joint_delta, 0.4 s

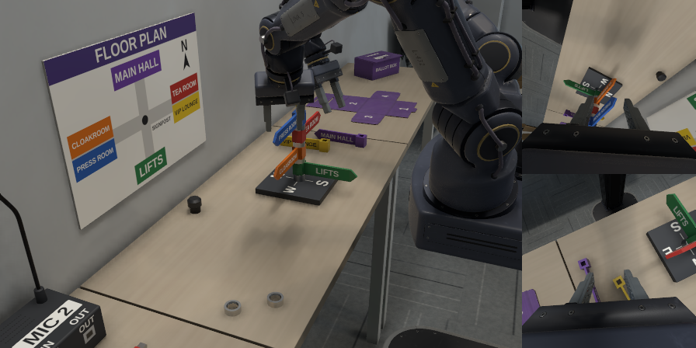R joints 7 49 -11 74 -7 81 11, 467 -298 883, -44 16 -89, 35 94 0, 52. L joints 39 24 55 114 -30 44 -32, 431 134 991, 18 -35 -92, 89 46 0, 52. Torso joints 517. Base. Camera 17 1063 1381, 41 -80 -44, -90 -44 -4

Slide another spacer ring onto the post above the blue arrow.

R473603519435412507373500 L484402399486482655656500 B500500500
